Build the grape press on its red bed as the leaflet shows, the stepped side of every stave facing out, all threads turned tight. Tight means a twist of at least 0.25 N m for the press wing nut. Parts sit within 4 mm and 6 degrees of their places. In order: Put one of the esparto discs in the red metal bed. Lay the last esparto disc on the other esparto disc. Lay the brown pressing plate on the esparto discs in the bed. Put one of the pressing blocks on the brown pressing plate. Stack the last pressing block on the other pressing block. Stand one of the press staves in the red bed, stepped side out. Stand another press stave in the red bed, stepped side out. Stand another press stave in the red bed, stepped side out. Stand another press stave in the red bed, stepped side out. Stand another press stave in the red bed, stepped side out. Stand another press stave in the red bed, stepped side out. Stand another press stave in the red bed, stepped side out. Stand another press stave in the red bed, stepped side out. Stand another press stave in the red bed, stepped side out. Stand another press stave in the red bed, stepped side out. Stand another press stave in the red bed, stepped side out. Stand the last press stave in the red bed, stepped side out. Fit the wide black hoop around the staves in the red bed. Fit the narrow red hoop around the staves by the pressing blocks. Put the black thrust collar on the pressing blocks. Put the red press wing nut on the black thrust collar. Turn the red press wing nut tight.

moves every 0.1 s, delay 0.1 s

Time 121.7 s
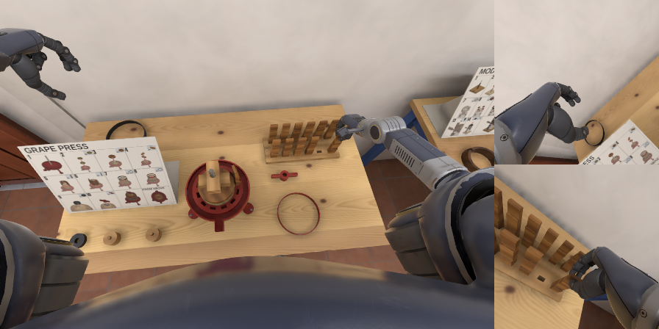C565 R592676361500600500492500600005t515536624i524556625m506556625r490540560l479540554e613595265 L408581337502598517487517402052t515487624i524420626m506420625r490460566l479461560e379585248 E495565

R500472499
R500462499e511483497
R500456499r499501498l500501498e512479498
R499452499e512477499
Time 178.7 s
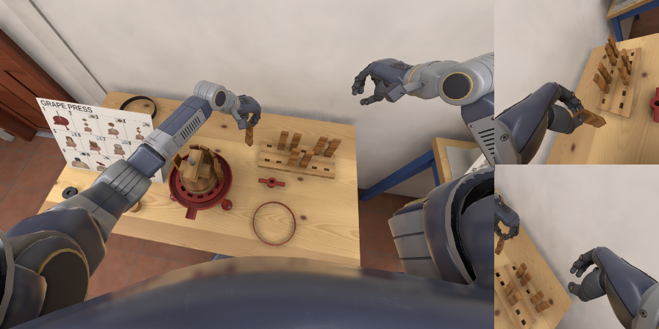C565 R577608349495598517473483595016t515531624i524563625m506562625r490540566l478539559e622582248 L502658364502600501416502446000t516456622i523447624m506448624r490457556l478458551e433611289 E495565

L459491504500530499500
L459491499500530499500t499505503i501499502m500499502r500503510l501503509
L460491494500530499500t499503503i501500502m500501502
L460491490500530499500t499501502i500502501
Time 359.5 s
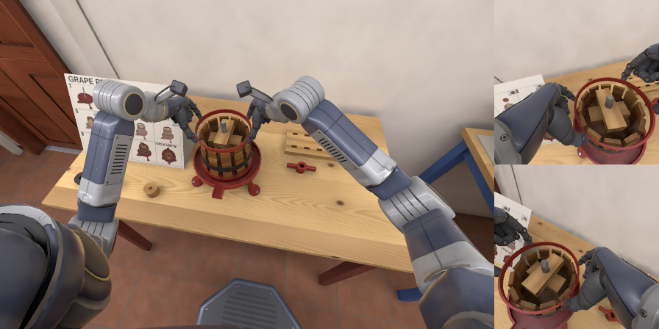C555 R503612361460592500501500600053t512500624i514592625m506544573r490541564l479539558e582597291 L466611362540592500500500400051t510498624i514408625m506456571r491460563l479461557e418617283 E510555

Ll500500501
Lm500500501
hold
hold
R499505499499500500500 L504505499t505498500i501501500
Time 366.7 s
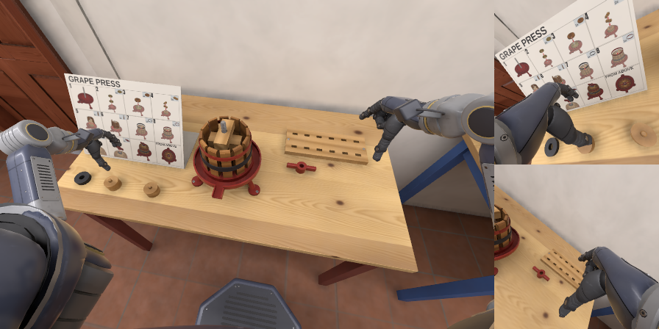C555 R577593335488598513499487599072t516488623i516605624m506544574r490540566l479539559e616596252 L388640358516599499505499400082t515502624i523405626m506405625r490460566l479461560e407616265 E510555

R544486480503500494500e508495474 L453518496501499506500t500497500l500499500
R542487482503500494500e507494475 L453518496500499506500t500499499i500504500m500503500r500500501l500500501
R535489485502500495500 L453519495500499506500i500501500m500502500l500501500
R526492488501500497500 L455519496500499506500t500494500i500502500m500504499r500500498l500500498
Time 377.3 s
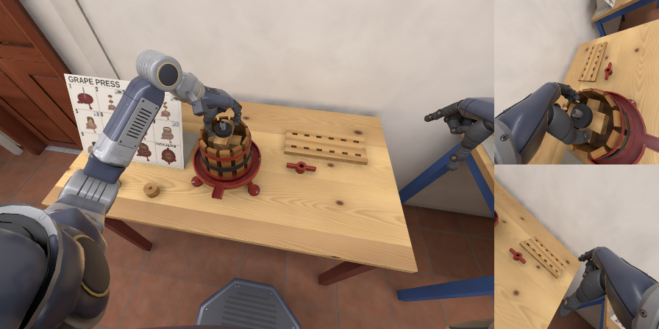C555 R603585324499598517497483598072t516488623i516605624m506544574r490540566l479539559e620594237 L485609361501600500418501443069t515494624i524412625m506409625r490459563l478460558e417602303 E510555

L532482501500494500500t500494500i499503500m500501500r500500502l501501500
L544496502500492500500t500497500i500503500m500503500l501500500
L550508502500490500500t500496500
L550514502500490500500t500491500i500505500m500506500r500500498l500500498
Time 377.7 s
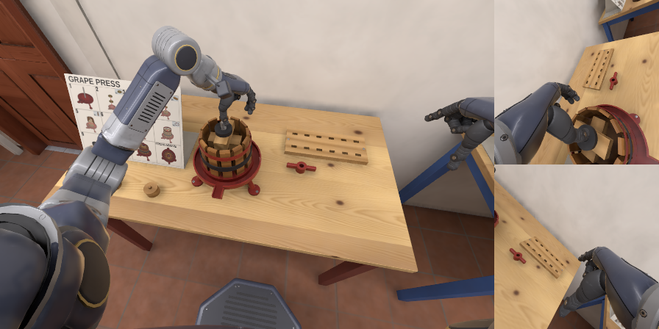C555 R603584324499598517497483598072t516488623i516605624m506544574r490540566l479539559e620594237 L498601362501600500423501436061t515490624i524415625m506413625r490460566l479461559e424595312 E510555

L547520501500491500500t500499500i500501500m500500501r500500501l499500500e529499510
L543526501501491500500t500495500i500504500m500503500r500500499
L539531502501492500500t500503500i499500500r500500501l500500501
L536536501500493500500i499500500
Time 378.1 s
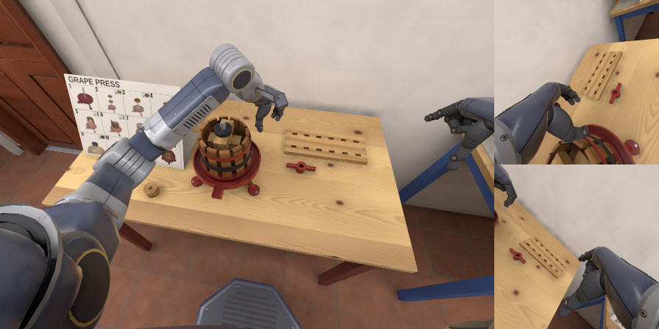C555 R603584324499598517497483598072t516488623i516605624m506544574r490540566l479539559e619594237 L519610363500600500433500426054t515486624i524418625m506416626r490460566l478461559e437595316 E510555

L534540501500493499500i500499500
L531541501501493499500t500501500
L529543501501494500500e523508496
L528543501501494500500e524506496
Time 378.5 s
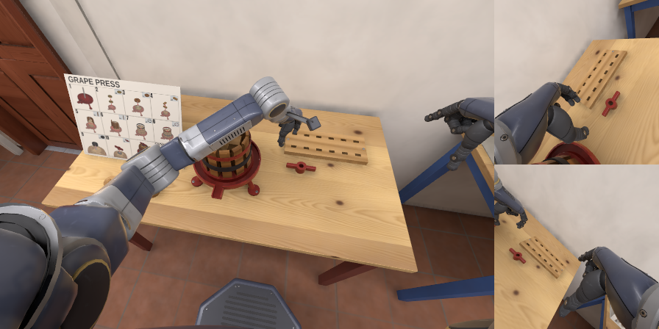C555 R603584324499598517497483598072t516488623i516605624m506544574r490540566l479539559e619594237 L535627364500600500441500419054t515488624i523418625m506418625r490460566l478461559e449599315 E510555

L528543501500494500500e527505494
L528543501500494499500e530504493
L524541501501495499500e527503493
L516536500501496500500
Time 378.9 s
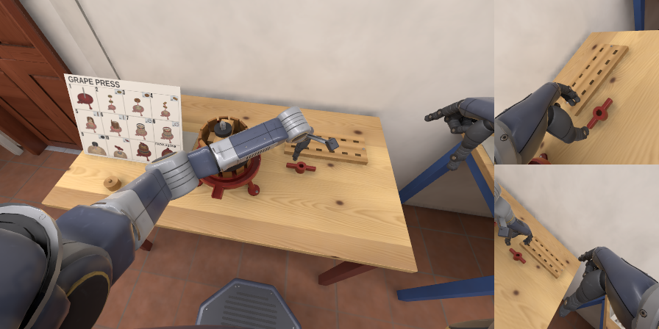C555 R603584324499598517497483598072t516488623i516605624m506544574r490540566l479539559e619594237 L548646365500600499449499414054t515488624i524418625m506418625r490460566l478461559e461601313 E510555

L508525500
L502511499
hold
hold
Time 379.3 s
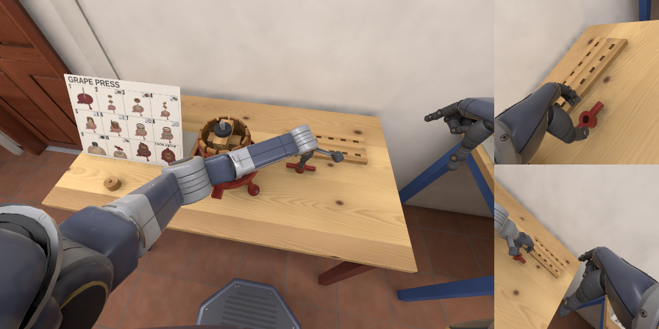C555 R603585324499598517497483598072t516488623i516605624m506544574r490540566l479539559e619594237 L553657365499600500452500412054t515488624i524418625m506418625r490460566l478461559e468602311 E510555

hold
hold
L497510498
L495520496t500496500i500504500m500504500
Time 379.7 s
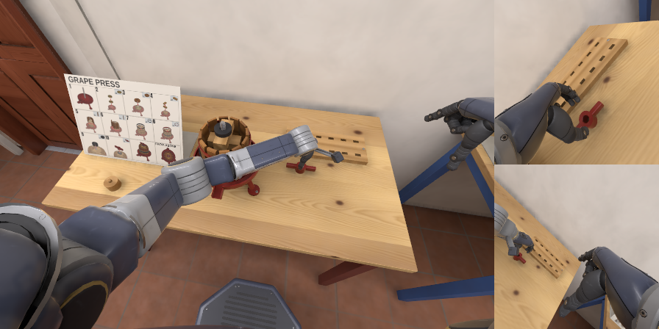C555 R603585324499598517497483598072t516488623i516605624m506544574r490540566l479539559e619594237 L554658365500600500452500412054t515488624i524418625m506418625r490460566l478461559e468602310 E510555

L495522496t500495500i500505500m500505500
L497518498t500499500i500501500m500501500
L499510499t500492499i500503499m500503499r500500499
L499503499t500498500i500502500m500502500r500500501
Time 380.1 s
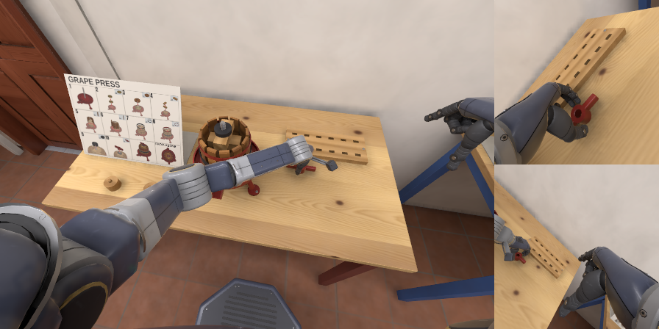C555 R603584324499598517497483598072t516488623i516605624m506544574r490540566l479539559e619594237 L552667364500600500452500412048t515484624i524422625m506422625r490460566l478461559e468605308 E510555

Lt500493499i500504500m500504500r500500499l500500499
Lt500499501i500502501m500502501r500500501l501500500
Lt500497500i500504500m500504500
Lt500502500i500505500m500504500l500500501
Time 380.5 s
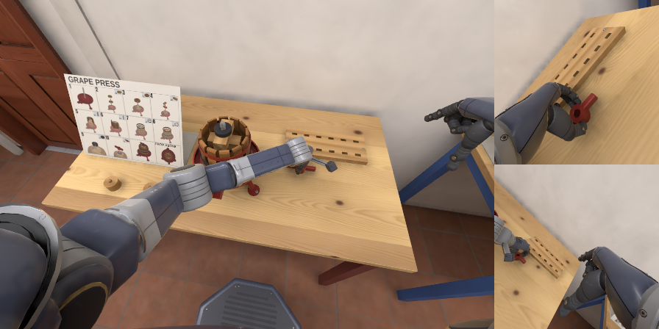C555 R603585324499598517497483598072t516488623i516605624m506544574r490540566l479539559e619594237 L552667364500600500452500412039t515479624i524426626m506426625r490460566l479461559e468605308 E510555

Li500506500m500505500
Li500505500m500504500
Li500500499m500505500
Li500499500m500505500
Lt500499500i500501500m501500500
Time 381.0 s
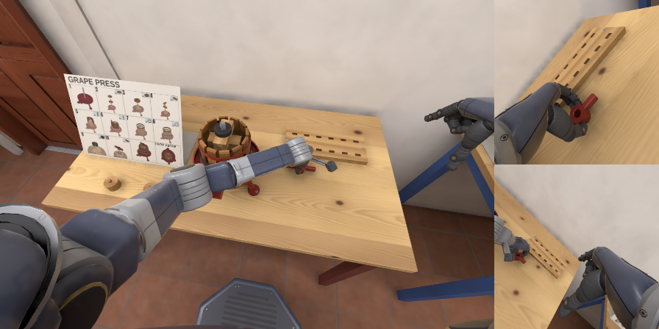C555 R603585324499598517497483598072t516488623i516605624m506544574r490540566l479539559e619594237 L552667364500600500452500412035t515481624i524430625m506432625r490460567l478461560e468605308 E510555

Lt501488498i499507499m500504498r500500498l501500498
Lt501482497i499510498m500507497r500500497l501500497
Lt501485497r500500497
Lt501483496i499510497m500508497r500500497l501500497
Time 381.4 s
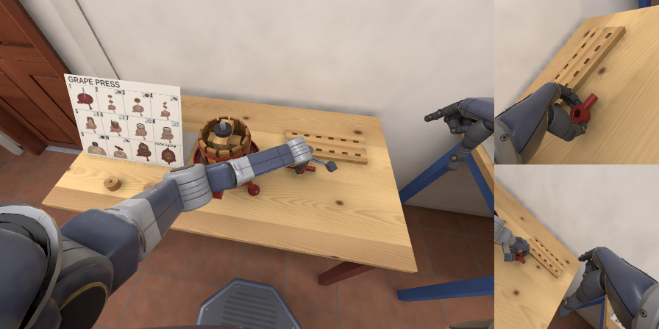C555 R603585324499598517497483598072t516488623i516605624m506544574r490540566l479539559e619594237 L552667364500600500452500412031t515478624i524432625m506433625r490460564l479461558e468605308 E510555

Lt501480495i499511497m500510496r500500497
Lr500500497l500500498
Lt502478494i498513497m499511496r500500497l500500498
L499496499t502477494m499512496r500500497l500500498
L496484499t502476494l500499498
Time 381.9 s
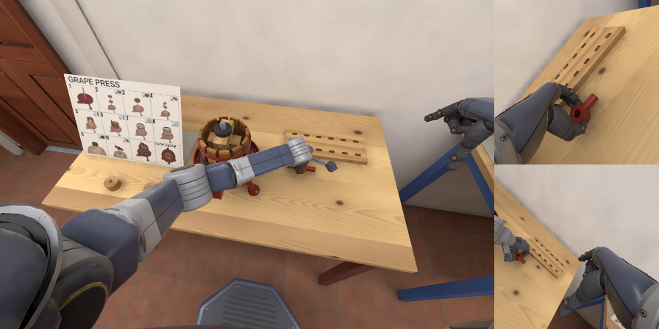C555 R603585324499598517497483598072t516488623i516605624m506544574r490540566l479539559e619594237 L552667364500600500452500412030t515477624i524432625m506433625r491460560l479461554e468605308 E510555

L492468500500499499500t503474493i498514496m500512496r500499498l500499498
L485456499500497500500t503471491i498515495m500513495e483494509
L478451498500496500500t503470490i498516495m500514494l500499499e480493510
L475450498500496500500r499499499l500499499e480493508
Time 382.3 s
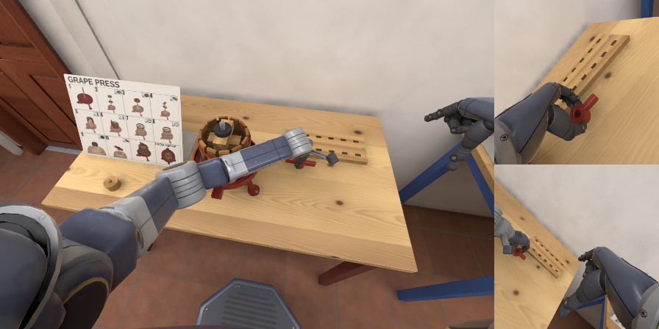C555 R603584324499598517497483598072t516488623i516605624m506544574r490540566l479539559e619594237 L549655364500600500454500411029t515477624i524433625m506434625r491460558l479460552e463604310 E510555

L475450499500495500500e484492508
L475450499500495500500e487490509
L475450498499495500500i497516495r500498499e488488509
L474450498499495501500e489486510
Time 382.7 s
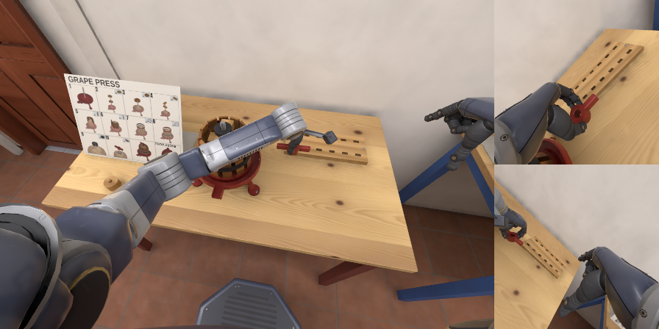C555 R603584324499598517497483598072t516488623i516605624m506544574r490540566l479539559e619594237 L539634363501600501460501408029t515477624i525433625m506434625r490459557l478459551e454601313 E510555

L472451498500495501500e490485510
L470453498500494500500e489485509
L468454498499493500500e488485509
L464457498499493500500e487485508
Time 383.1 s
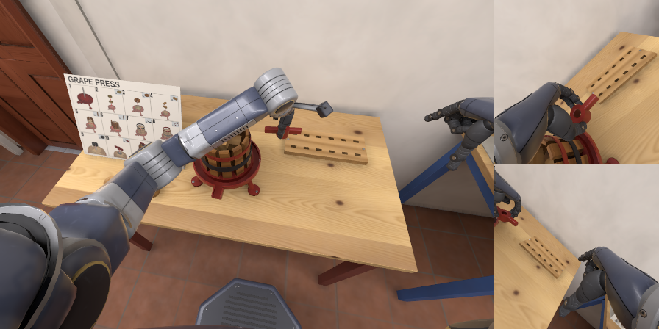C555 R603585324499598517497483598072t516488623i516605624m506544574r490540566l479539559e619594237 L527614363500600501468501405029t515477624i524433625m506434625r490457556l478459551e449596317 E510555

L460462498500492500500e484487506
L455471497500491500500e479492501
L450480497499490501500e476498497
L447490497499489501500e473503493
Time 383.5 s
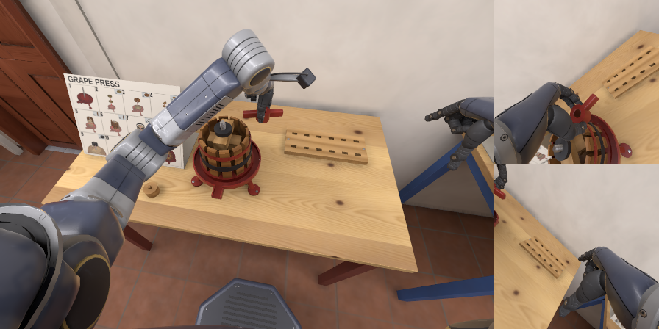C555 R603584324499598517497483598072t516488623i516605624m506544574r490540566l479539559e619594237 L510598362501600500479501402029t515477624i524433625m506434625r490457556l478459551e441591319 E510555

L447499497500490500500e471511487
L456506498500491500500e475513485
L469509498500493500500e482511487
L484506498
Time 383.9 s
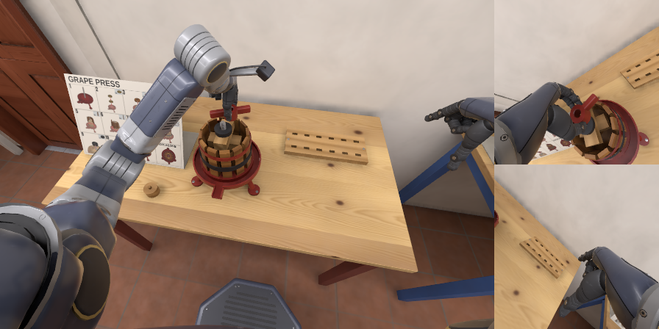C555 R603584324499598517497483598072t516488623i516605624m506544574r490540566l479539559e620594237 L488597362501600500494500400029t515477624i524433625m506434625r490457556l478459551e430595314 E510555

hold
hold
hold
hold
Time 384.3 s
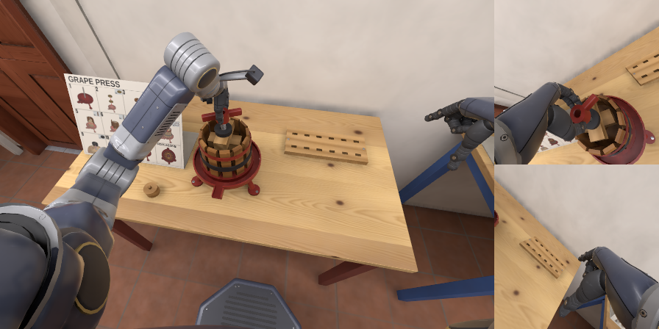C555 R603584324499598517497483598072t516488623i516605624m506544574r490540566l479539559e620594237 L484599362500600500497500400029t515477624i524433625m506434625r490457556l478459551e427597312 E510555

L499499499
hold
Lt504470490m499514495
hold
L498501499499498500500
L498505499499496499500
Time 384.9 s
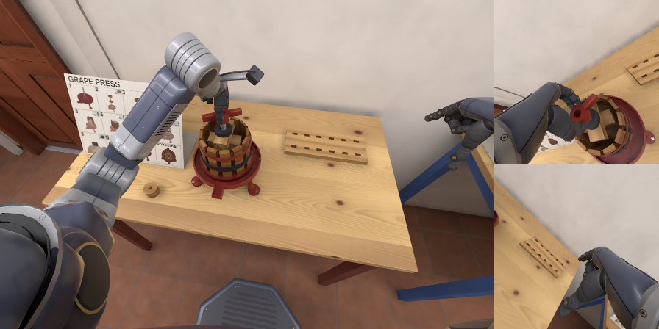C555 R603584324499598517497483598072t516488623i516605624m506544574r490540566l479539559e620594237 L485599362500600500497500400029t515477624i524433625m506434625r490457556l478459551e427597312 E510555

L498508499
L499509499
L499505498
L499501498
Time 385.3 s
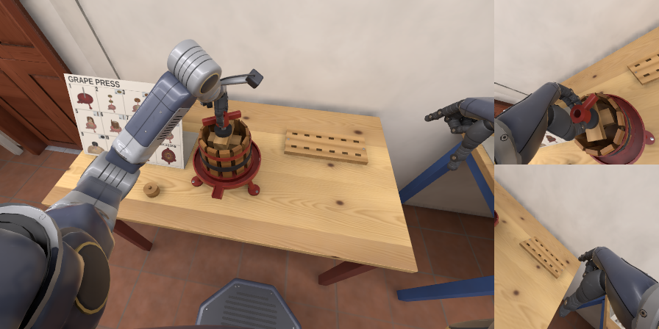C555 R603584324499598517497483598072t516488623i516605624m506544574r490540566l479539559e620594237 L484603362501600499501499400029t516477624i524433625m506434625r490457556l478459551e427599310 E510555

hold
hold
hold
L499499499500518500500
L500499500500536500500
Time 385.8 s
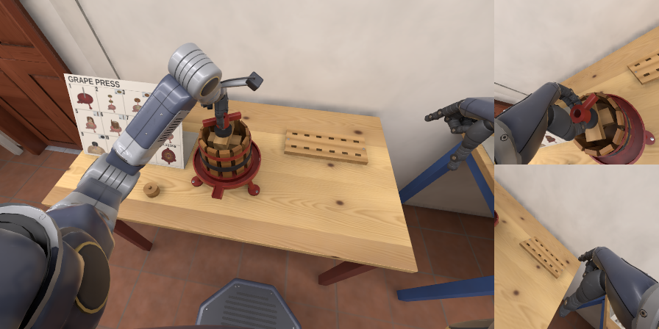C555 R603584324499598517497483598072t516488623i516605624m506544574r490540566l479539559e620594237 L484603362501600499497499400029t516477624i524433625m505434625r490457556l478459551e427600310 E510555

L500499500500541500500e480502489
L499499499500541500500
L500499499500542499500
L500499499500542499500
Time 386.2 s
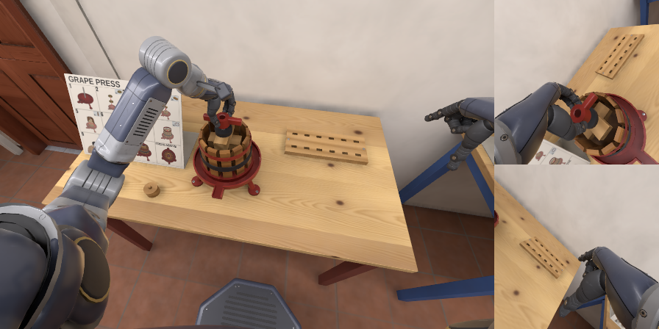C555 R603584324499598517497483598072t516488623i516605624m506544574r490540566l479539559e620594237 L484603362500600499439499421029t517477624i524432626m505434625r490457556l478459551e420600306 E510555

L500499499500542499500t501470490i497517495m501513495
L500499499500542500500
L500499499501542500500
L500499499501542500500
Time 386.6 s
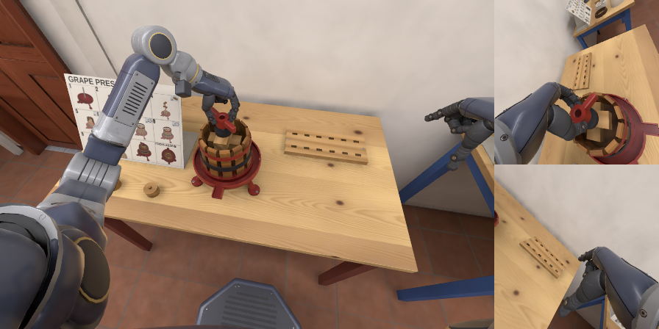C555 R603584324499598517497483598072t516488623i516605624m506544574r490540566l479539559e620594237 L485603362499600499404499473029t517477624i524432626m507434626r490457556l478459551e419596308 E510555

L500499499500542500500e512477519
L500499499500539500500
L499498499500524500500t500470489
L499497499500508500500
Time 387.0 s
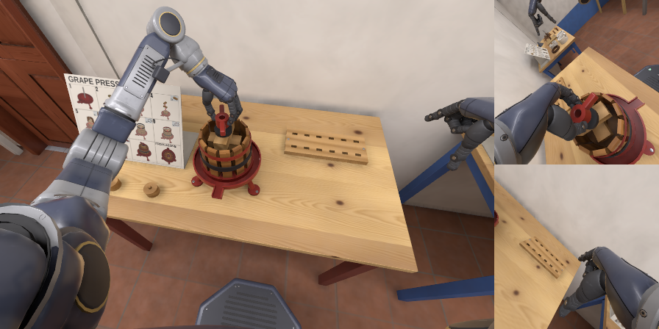C555 R603584324499598517497483598072t516488623i516605624m506544574r490540566l479539559e620594237 L485604362499600499405500531029t517477624i524432626m507434626r490457556l478459551e425587316 E510555

hold
hold
Lt499471490i498518494
hold
hold
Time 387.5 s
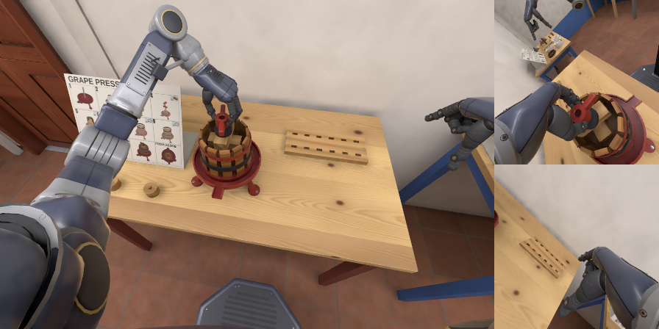C555 R603584324499598517497483598072t516488623i516605624m506544574r490540566l479539559e620594237 L485603362500600499406500534029t517477624i524432626m507434626r490457556l478459551e426586317 E510555

Lt499485496i498509497m499507497
Lt501500500i499500500m500501500
Lt501501500i499498500m500499500
Lt501502500i500497500m500498500
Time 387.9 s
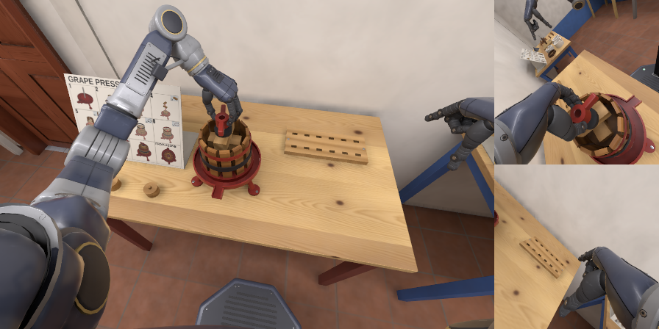C555 R603584324499598517497483598072t516488623i516605624m506544574r490540566l479539559e620594237 L485603362499600499406500533031t516478624i524431626m507433626r490457556l478459551e426586317 E510555

L499499499t500503500i500497500m500497500
Lt499507500i500493500m500491500r500501502l500501501
Lt499508500i500491500m500488499r500503503l501503503
Lt499505500m500491499r500502506l500502505
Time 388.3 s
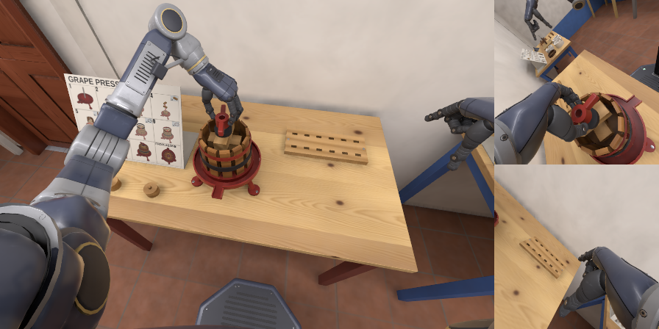C555 R603584324499598517497483598072t516488623i516605624m506544574r490540566l479539559e620594237 L485603362499600499406500533040t517482624i524426626m507428626r490457556l478459551e426586317 E510555

Lt499502500m500496499r500501504
Lt499500500r500500503l500500502
L499494499r500500502l501500502e498493502
L499485499r500500502e494484504
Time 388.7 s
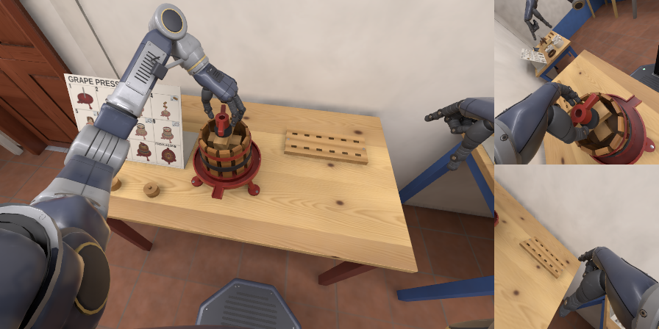C555 R603584324499598517497483598072t516488623i516605624m506544574r490540566l479539559e620594237 L485603362499600499406500533053t515487624i524419626m507419625r490460562l478461556e426586317 E510555

L499479499r500500502l501500502e495481505
L499478498r500500502l500500502e497483505
L499484498r500500502e498486504
L499493499
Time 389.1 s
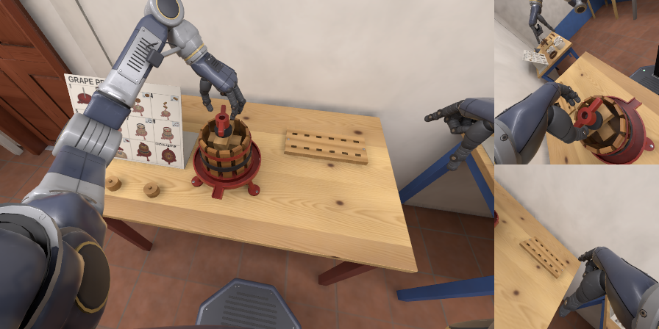C555 R603584324499598517497483598072t516488623i516605624m506544574r490540566l479539559e620594237 L485595362499600499406500533053t515487624i524419626m507419625r490460565l479461558e423579319 E510555

hold
hold
hold
hold
Lt516491501i500490499m500496501r500500502
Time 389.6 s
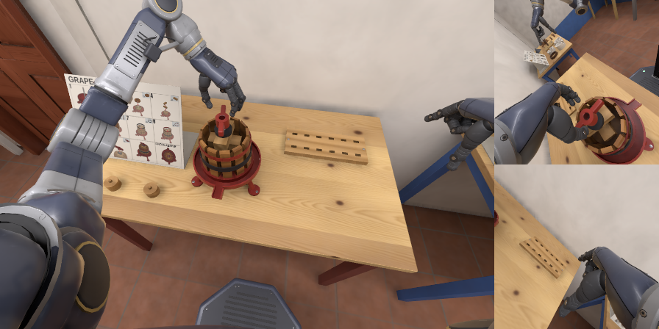C555 R603585324499598517497483598072t516488623i516605624m506544574r490540566l479539559e620594237 L485594362499600499406500533053t515487624i524419626m507419625r490460566l479461559e423578319 E510555

Lt541472494i501471494m499480502r499500517l501502505
Lt552450478i502453483m499458497r496474548l497493529
Lt535436461i502452475m498441482r492422545l486458544
Lt495434455i501473483m498456481r494403513l478424523
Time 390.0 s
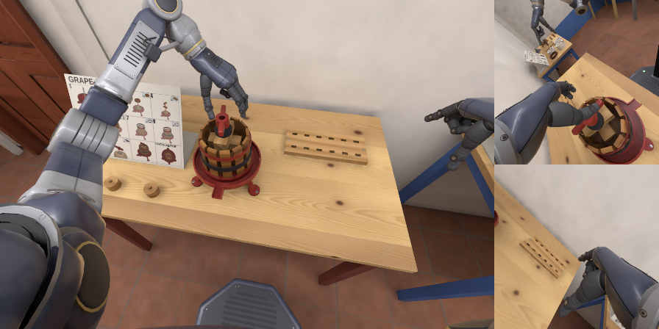C555 R603585324499598517497483598072t516488623i516605624m506544574r490540566l479539559e620594237 L485594362499600499406500533053t566450612i526380615m506386626r488449605l481459580e423578319 E510555

Lt484457469i500490492r496426483l485427495
Lt491483486i500495495m499491491r500477488l495468489
Lt499499499i497506506m500502501r500498498l500492494
Lt499515510i491536523m499544519r501524513l501506504
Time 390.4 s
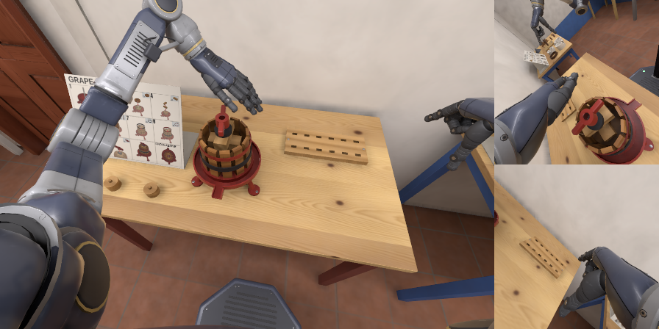C555 R603585324499598517497483598072t516488623i516605624m506544574r490540566l479539559e620594237 L485594362499600499406500533028t559398574i526360601m504351606r483363605l459386593e423578319 E510555

Lt489529514i491570527m500590504r504571508l506534512
Lt477541508i495574515m502592465r507591473l515569494
Lt469542496i500555500m503554453r506564452l516565465
Li501526496m502515471r503523459l504536461
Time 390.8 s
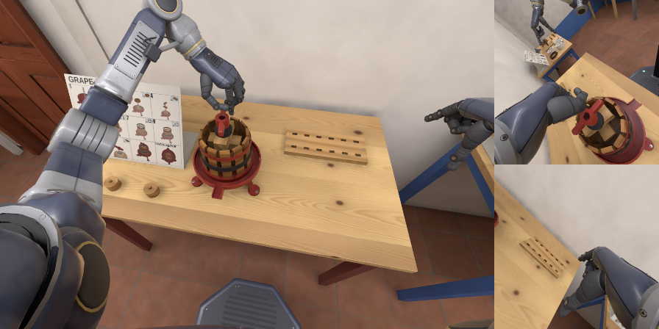C555 R603585324499598517497483598072t516488623i516605624m506544574r490540566l479539559e620594237 L485594362499600499406500533000t541432588i516435628m505451596r488451598l473442597e423578319 E510555

Lt488514495m500503492l504508477
Lt494505497i500505499m500501494r500501493l504500494
L500499498500500499500t498502498i500503499r500500495l502500495
L501500495500496495500t498502499r500500497
